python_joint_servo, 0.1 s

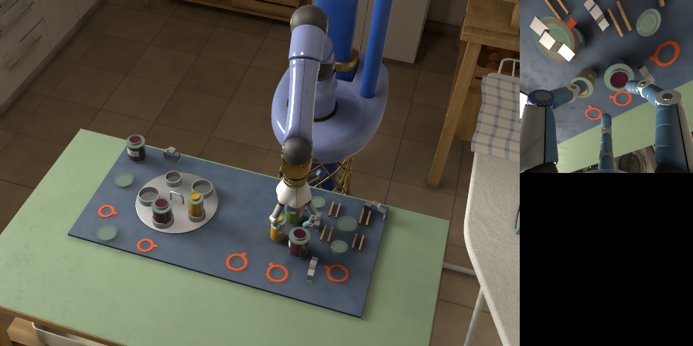R joints -2 32 9 97 -6 51 -13, 537 71 132, 0 0 -100, 90 44 0, 65, tips 0 -41 147, 35 20 146, -35 20 146. Torso joints 536. Base. Camera 1719 328 1537, -67 -20 -72, -31 95 3
arm.servo_j([-0.033, 0.565, 0.150, 1.701, -0.100, 0.886, -0.231])
arm.gripper.move(0.065)
arm.move_thumb(0.000, -0.041, 0.147)
arm.move_index(0.035, 0.020, 0.146)
arm.move_middle(-0.035, 0.020, 0.146)
torso.move(0.536)
base.move(0.000, 0.000, 0.000)

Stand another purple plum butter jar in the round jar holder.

arm.servo_j([-0.078, 0.599, 0.152, 1.690, -0.105, 0.861, -0.184])
